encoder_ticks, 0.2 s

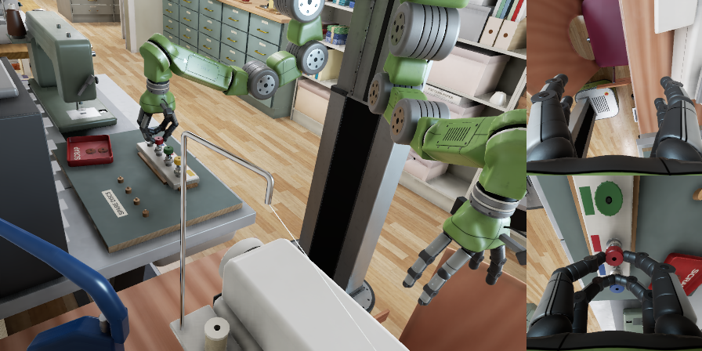R joints 11 -20 73 60 114 145 112, 464 -309 97, -1 -14 -99, 100 -8 0, 18, tips 18 -17 145, 18 18 145, -18 5 141, -18 -4 140. L joints 53 -17 96 37 114 155 -135, 333 526 181, 0 0 -100, 96 -28 0, 126, tips 18 74 147, 18 -74 147, -18 -74 147, -18 74 147. Torso joints 668. Base. Camera 904 659 625, -58 -63 -52, -78 61 12
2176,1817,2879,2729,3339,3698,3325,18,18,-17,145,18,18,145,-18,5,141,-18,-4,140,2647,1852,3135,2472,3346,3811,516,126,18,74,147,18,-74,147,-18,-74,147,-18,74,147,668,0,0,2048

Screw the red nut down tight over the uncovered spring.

2177,1827,2874,2725,3320,3724,3372,4,18,18,125,18,-29,113,-18,-27,117,-18,28,117,2647,1852,3134,2472,3346,3811,516,126,18,74,147,18,-74,147,-18,-74,147,-18,74,147,668,0,0,2048
